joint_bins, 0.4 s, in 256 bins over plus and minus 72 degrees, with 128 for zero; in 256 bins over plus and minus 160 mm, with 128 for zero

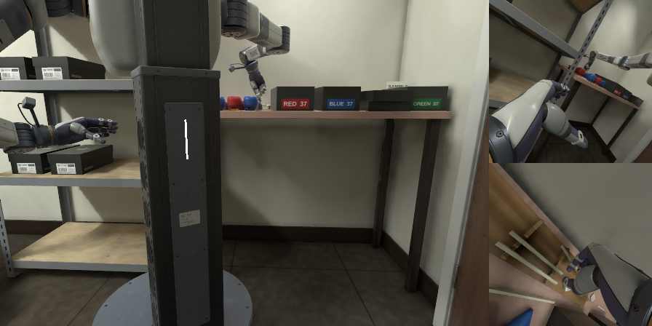R joints 87 63 -89 58 64 -80 27, 561 -634 875, -43 -10 -90, 75 -60 -29, 4, tips 15 33 124, 16 60 126, 6 44 74, -10 40 66, -21 39 59. L joints -37 37 -4 115 131 -57 -46, 237 123 764, -30 -93 -23, -87 36 -34, 96, tips 15 12 123, 21 -106 124, 4 -106 125, -13 -107 122, -28 -104 102. Torso joints 603. Base. Camera -727 171 854, 85 -47 -21, -49 -87 0

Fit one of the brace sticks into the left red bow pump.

128 128 122 128 131 133 131 11 128 128 128 128 128 128 128 128 128 128 128 128 128 128 128 127 128 129 129 128 128 129 255 128 128 128 128 128 128 128 128 128 128 128 128 128 128 128 125 128 128 128
